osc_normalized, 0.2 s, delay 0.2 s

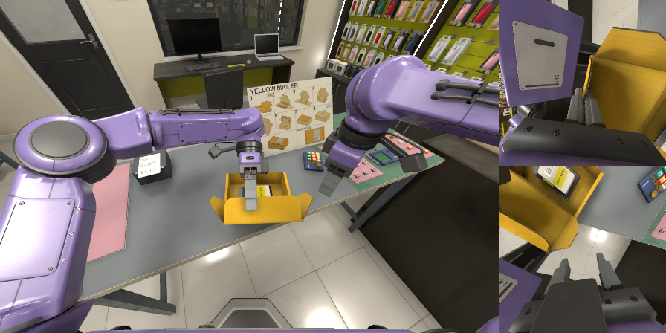R 377 -195 223, 0 0 -100, 74 -67 0, 52. L 343 -4 175, -83 -3 -56, 56 2 -83, 6. Base. Head 0 46. Camera 131 -1 531, 70 0 -72, 0 -100 0

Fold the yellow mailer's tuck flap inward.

[0.000, 0.000, 0.000, 0.000, 0.000, 0.000, -0.10, -0.019, 0.001, -0.070, -0.012, 0.215, -0.002, 0.98, 0.000, 0.000, 0.000, 0.000, 0.000]
